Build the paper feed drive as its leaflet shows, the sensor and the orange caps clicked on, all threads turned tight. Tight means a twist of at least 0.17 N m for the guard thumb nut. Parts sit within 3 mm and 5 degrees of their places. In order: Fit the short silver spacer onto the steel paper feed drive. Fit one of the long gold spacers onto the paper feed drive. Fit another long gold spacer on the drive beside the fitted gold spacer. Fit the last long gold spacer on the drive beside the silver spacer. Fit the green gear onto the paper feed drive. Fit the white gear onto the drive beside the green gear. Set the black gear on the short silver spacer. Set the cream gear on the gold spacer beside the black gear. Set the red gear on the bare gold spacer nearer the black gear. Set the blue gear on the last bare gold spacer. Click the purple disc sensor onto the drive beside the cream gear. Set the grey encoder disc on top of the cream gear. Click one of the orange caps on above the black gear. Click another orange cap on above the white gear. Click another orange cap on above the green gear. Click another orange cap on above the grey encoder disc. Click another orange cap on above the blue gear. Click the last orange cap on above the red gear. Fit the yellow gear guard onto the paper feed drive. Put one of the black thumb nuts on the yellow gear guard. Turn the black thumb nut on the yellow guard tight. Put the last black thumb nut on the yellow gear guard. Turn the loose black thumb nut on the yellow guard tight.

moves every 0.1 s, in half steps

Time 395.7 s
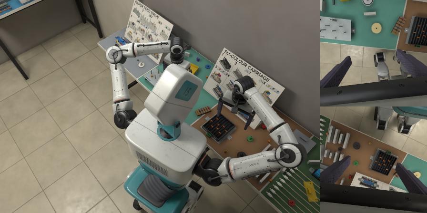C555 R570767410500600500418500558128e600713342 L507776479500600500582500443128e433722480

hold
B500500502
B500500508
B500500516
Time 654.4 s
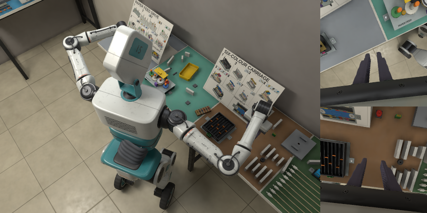C555 R604810411504600504564501424039e557764352 L431807555500600500539500408019e362742524

R558502411495500503500e484456489
R558516411495500505500
R553532418495500505500
R541552439
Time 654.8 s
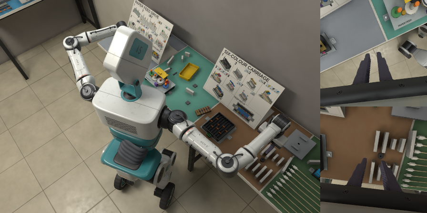C555 R616815392499600501564501423039e554758350 L431807555500600500539500408019e362742524

R527566460
R514558481
R505538495
R502518500
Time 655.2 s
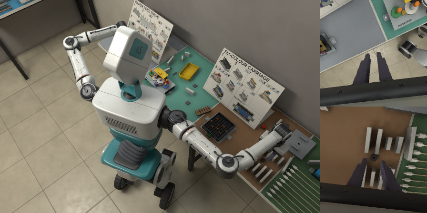C555 R619825388500600500564501424039e554758350 L431807555500600500539500408019e362742524

hold
hold
hold
R500508500e502510500
R500518500
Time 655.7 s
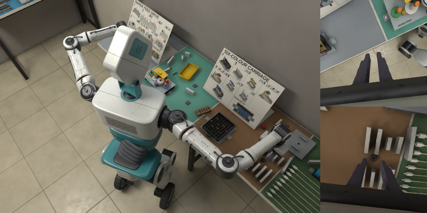C555 R619826388500600500564500423039e554759350 L431807555500600500539500408019e362741524

R500532500
R500542500
R502542502
R502536502
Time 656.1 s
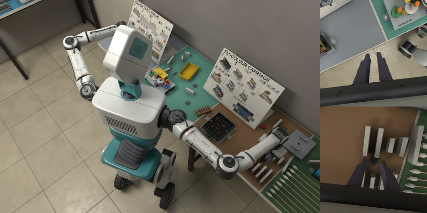C555 R619834388500600500564500423039e555760350 L431807555500600500539500408019e362741524

R500526500
R500516500
R500508500
hold
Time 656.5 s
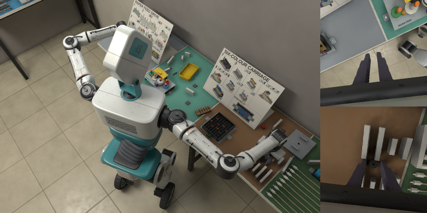C555 R619838388500600500564500423039e555760351 L431807555500600500539500408019e362741524

hold
R500500500500500500461
hold
hold
hold
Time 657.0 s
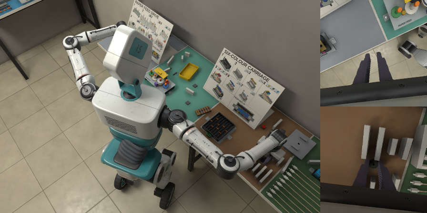C555 R619839388500600500564500423024e555760351 L431807555500600500539500408019e362741524

hold
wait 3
R500486500
R500468500
R498442500e495498497
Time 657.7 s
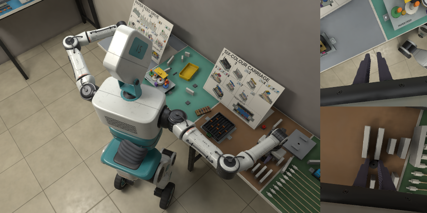C555 R619835388500600500564500423024e555760350 L431807555500600500539500408019e362741524

R496420503e498498498
R485408515498498500500
R473410530498494500500
R458434547498482500500
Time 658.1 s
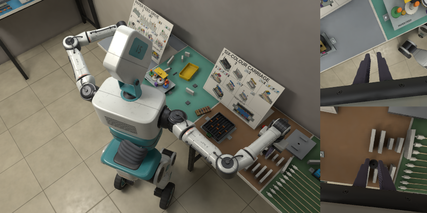C555 R616816392501600500566499425024e554758350 L431807555500600500539500408019e362741524

R449458559500470502500
R442480565500462502500e498484500
R439494570500460502500
R439500571500462502500
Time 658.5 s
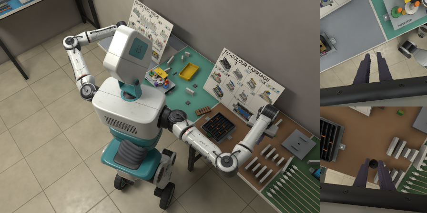C555 R604810405501600499583499445024e554755350 L431807555500600500539500408019e362741524

R439500571500462502500
R439500570500462502500
R439500570502462502500e525512522
R439500571502462502500
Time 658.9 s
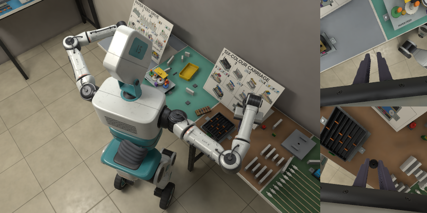C555 R590810421501600500596499471024e558756354 L431807555500600500539500408019e362741524

R439500571500462502500
R439500570500462502500
R439500570500462500500
R439502570500464500500
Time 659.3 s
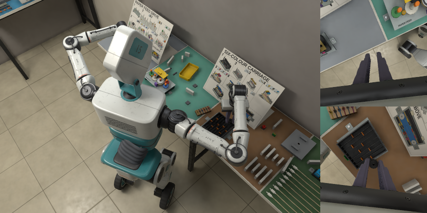C555 R576810436501600499600499500024e567758364 L431807555500600500539500408019e362741524

R440502569500464502500
R440500569500462502500
R439500570502462502500
R439500571502462502500
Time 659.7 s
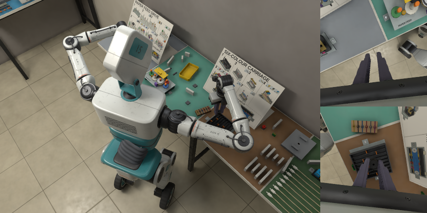C555 R563810452500600500596500529024e577762381 L431807555500600500539500408019e362741524

R439500570500462500500
R439500571500462500500e525514605 Le500502500
R441500571500462502500
R440498569500462502500
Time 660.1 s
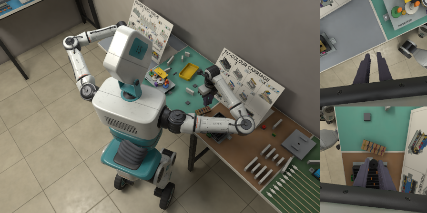C555 R549810467500600499583500556024e582766404 L431807555500600500539500408019e362742524

R439500570502462500500
R439500570502462500500e493490597
R439500570502464502500e488476590
R439500570502462502500e481470586 Le500500500
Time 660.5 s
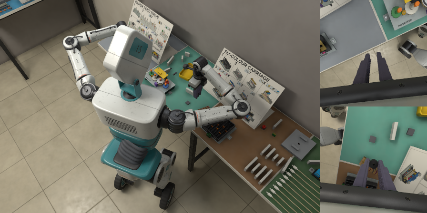C555 R535810483500600500564500577024e580764427 L431807555500600500539500408019e362741524

R439500570500462500500e475478587
R440498569500462500500e468476584
R440500569502462502500e462472577
R439500570502462502500e460480573
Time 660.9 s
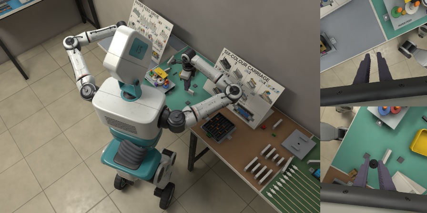C555 R522810498500600499538501592024e573758446 L431807555500600500539500408019e362742524

R439500571502462502500
R439500571502464500500
R440500569502464500500
R440500569502462502500
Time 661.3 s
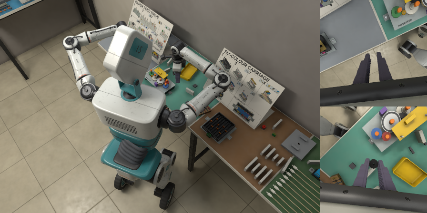C555 R508810513500600499511501599024e561757463 L431807555500600500539500408019e362741524

R440502569502462502500
R442504569502466500500
R446506564502472500500
R462510546502484500500
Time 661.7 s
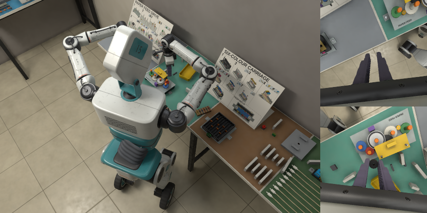C555 R495811528500600499485501599024e546757475 L431807555500600500539500408019e362741524

R479512527
R492508512
hold
R500500500
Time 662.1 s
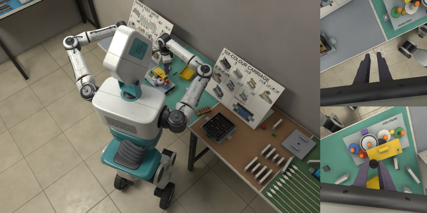C555 R492813532500600500482500598024e542757477 L431807555500600500539500408019e362741524

hold
hold
R500504500
R500510500
R500512500
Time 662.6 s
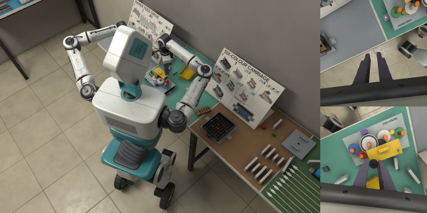C555 R492814532500600500483500598024e542758477 L431807555500600500539500408019e362741524

R500512500
R500512500
R500510500
R500506500
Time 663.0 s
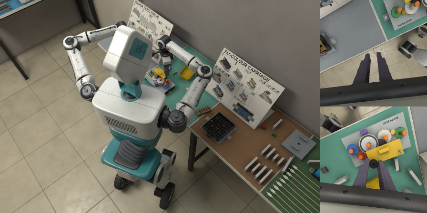C555 R492816532500600500483500598024e542759477 L431807555500600500539500408019e362741524

hold
hold
R500504498
R500508500500508500500
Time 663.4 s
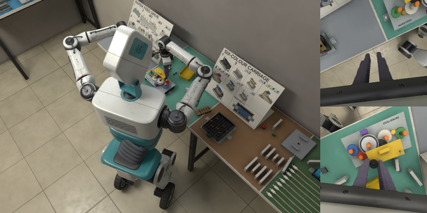C555 R492817532500600500483500599024e542759477 L431807555500600500539500408019e362741524

R500506500500542502500
R500500500500580502500
R500500500500598500500
R500500500500600500500
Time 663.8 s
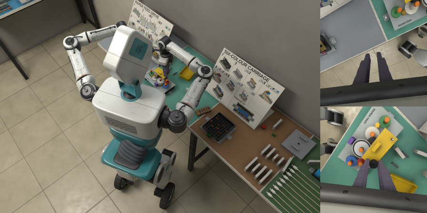C555 R492817532500600500542500591024e543759477 L431807555500600500539500408019e362741524

R500500500500600500500
R500500500500602500500
R500500500500602500500
R500500500500600500500
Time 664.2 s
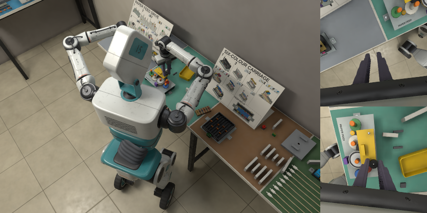C555 R492818532500600500593500536024e543759477 L431807555500600500539500408019e362741524

R500500500500600500500
R500500500500600500500
R500500500500602500500
R500500500500602500500
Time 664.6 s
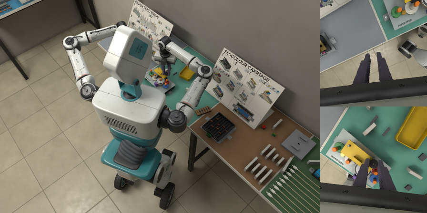C555 R492818532500600500595500469024e543759477 L431807555500600500539500408019e362741524

R500500500500600500500
R500500500500600500500
R500500500500602500500
R500500500500602500500
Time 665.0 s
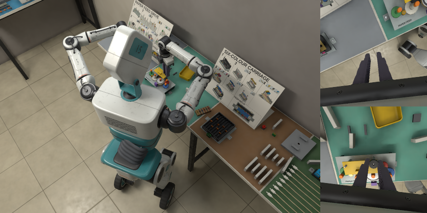C555 R492818532500600500538500408024e543758477 L431807555500600500539500408019e362741524

R500500500500600500500
R500500500500600500500
R500500500500602500500
R500500500500594500500
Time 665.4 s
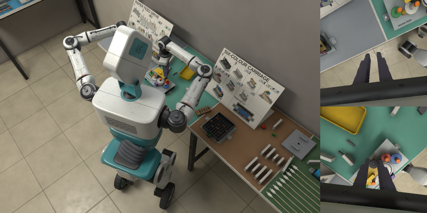C555 R492818532500600500463500407024e543758477 L431807555500600500539500408019e362741524

R500500500500558500500
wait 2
R500500500500500500500
R500500500500500500510
R500500500500500500506
hold
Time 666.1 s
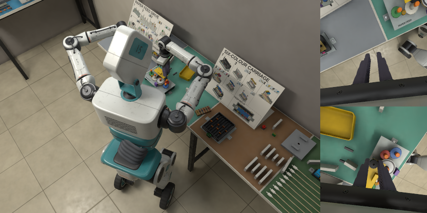C555 R492818532500600500448500414024e542757477 L431807555500600500539500408019e362741524

hold
hold
hold
R500500500500492500500
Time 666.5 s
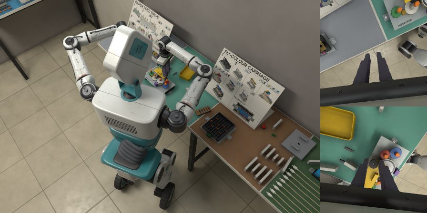C555 R492818532500600500448500414030e542757477 L431807555500600500539500408019e362741524

R500500500500454500500
R500500500500414500500
R500500500500394500500
R500500500500390500500
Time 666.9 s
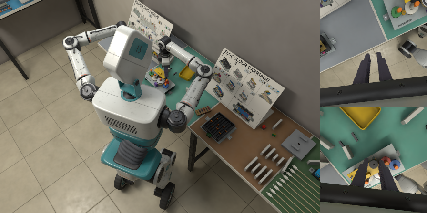C555 R492818532500600500512500401030e542758477 L431807555500600500539500408019e362741524

R500500500500392500500
R500500500500392500500
R500500500500390500500
R500500500500390500500
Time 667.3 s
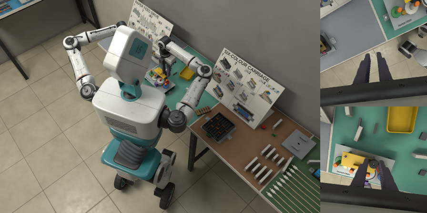C555 R492818532500600500581500442030e542758477 L431807555500600500539500408019e362741524

R500500500500390500500
R500500500500390500500
R500500500500392500500
R500500500500392500500
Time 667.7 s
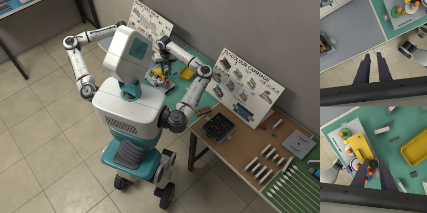C555 R492818532500600500598500521030e542759477 L431807555500600500539500408019e362741524

R500500500500390500500
R500500500500390500500
R500500500500392500500
R500500500500392500500
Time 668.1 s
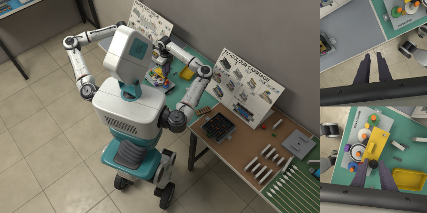C555 R492818532500600500550500587030e542759477 L431807555500600500539500408019e362741524

R500500500500390500500
R500500500500390500500
R500500500500392500500
R502500500500392500500
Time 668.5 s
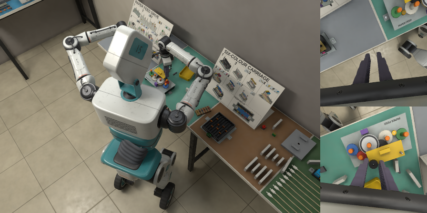C555 R492818532500600500469500595030e543760477 L431807555500600500539500408019e362741524

R502500500500390500500
R500500500500390500500
R500500500500390498500
R500500500500392498500
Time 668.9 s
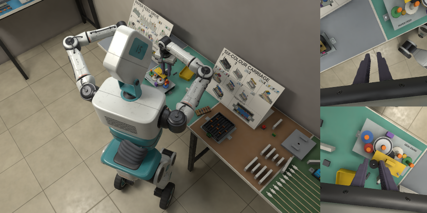C555 R492818532500600500408500540030e543760477 L431807555500600500539500408019e362741524

R500500500500392500500
R500500500500390500500
R500500500500390500500
R498500500500398500500
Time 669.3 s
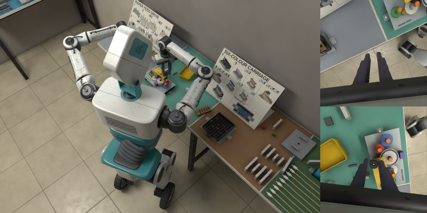C555 R492818532500600500405500469030e543760477 L431807555500600500539500408019e362741524

R500500500500438500500
R500500500500478500500
hold
R500500500500502500470
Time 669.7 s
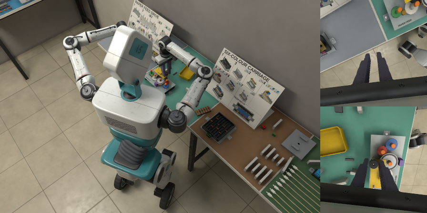C555 R492818532499600500418499443030e543760477 L431807555500600500539500408019e362741524

hold
hold
hold
R500500500500508498500
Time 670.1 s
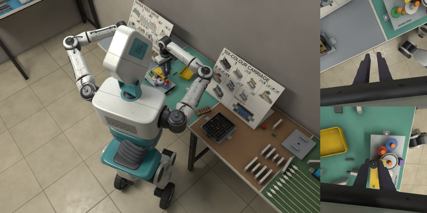C555 R492818532500600500417499445023e543760477 L431807555500600500539500408019e362741524

R500500500500546500500
R500500500500588500500
R500500500500606500500
R500500500500608500500
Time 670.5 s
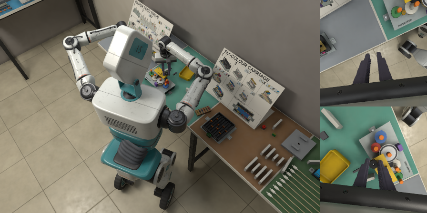C555 R492818532500600500400500507023e543760477 L431807555500600500539500408019e362741524

R500500500500608500500
R500500500500610500500
R500500500500610500500
R500500500500610500500
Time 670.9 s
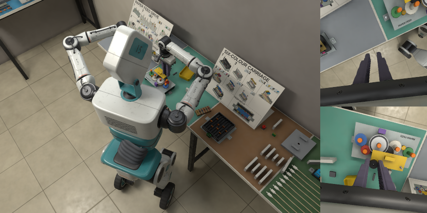C555 R492818532500600500430500571023e543760477 L431807555500600500539500408019e362741524

R500500500500610500500
R500500500500608500500
R500500500500608500500
R500500500500610500500
